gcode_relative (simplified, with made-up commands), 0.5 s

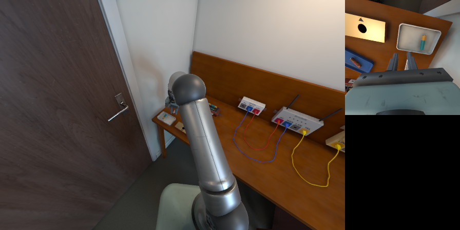R 593 207 830, 0 0 -100, 27 96 0, 24. Camera 10 158 1459, 66 7 -75, 10 -99 0

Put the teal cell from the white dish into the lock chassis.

G91 G1 X4.7 Y64.2 Z-13.7 A-0.3 B0.1 C-5.6 S24.3
